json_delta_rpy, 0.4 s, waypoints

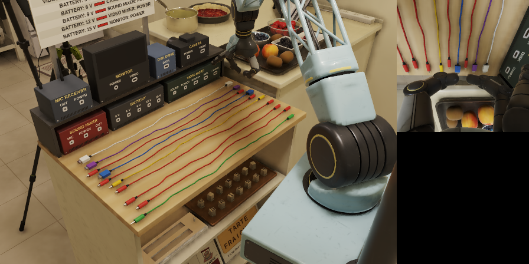R 625 -545 110, 6 -16 -99, 99 -13 8, 14, tips 0 -20 158, 30 124 157, 0 17 160, -30 124 157. Camera -56 687 832, 48 -65 -59, -81 -59 0

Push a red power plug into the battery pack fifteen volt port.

{"arm": {"position": {"x": 18.5, "y": -13.5, "z": -9.4}, "rotation": {"roll": -0.6, "pitch": -0.2, "yaw": -2.3}, "thumb": {"thumb_x": 0.0, "thumb_y": 0.8, "thumb_z": 0.4}, "index": {"index_x": 0.0, "index_y": -0.6, "index_z": -0.2}, "middle": {"middle_x": 0.0, "middle_y": 0.3, "middle_z": 0.2}, "ring": {"ring_x": 0.0, "ring_y": -0.6, "ring_z": -0.2}}}
